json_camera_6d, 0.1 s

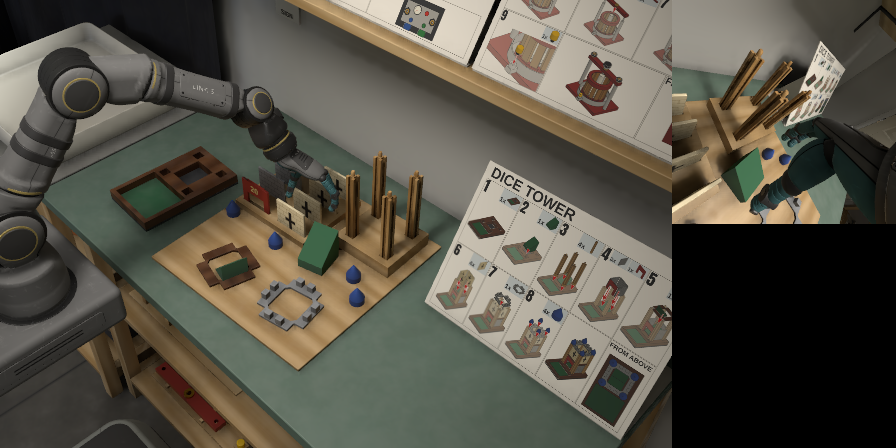R -47 -48 1466, -1 73 68, 93 25 -26, 77, tips 13 -6 105, 20 84 105, 5 84 105. Base. Camera 1119, 0 -73 -68
{"arm": {"position": [-0.047, -0.048, 1.466], "rotation": [0.364, -0.632, 0.684, 0.931, 0.253, -0.261], "gripper": 0.077, "thumb": [0.013, -0.006, 0.105], "index": [0.020, 0.084, 0.105], "middle": [0.005, 0.084, 0.105]}, "base": [0.000, 0.000, 0.000]}

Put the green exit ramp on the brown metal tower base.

{"arm": {"position": [-0.027, -0.015, 1.493], "rotation": [0.500, -0.590, 0.634, 0.866, 0.339, -0.367], "gripper": 0.077, "thumb": [0.013, -0.006, 0.105], "index": [0.020, 0.084, 0.106], "middle": [0.005, 0.085, 0.105]}, "base": [0.000, 0.000, 0.000]}
